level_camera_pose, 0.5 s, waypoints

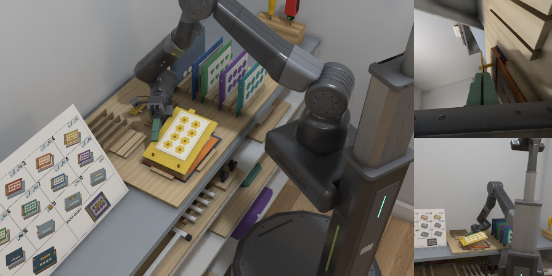R -161 1096 1135, -6 24 -97, 14 96 23, 1. Base. Camera 1961, 0 69 72, 100 1 0
R460774534494524403514596523001 B500500500

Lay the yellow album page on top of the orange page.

R460775533494528404516595527016
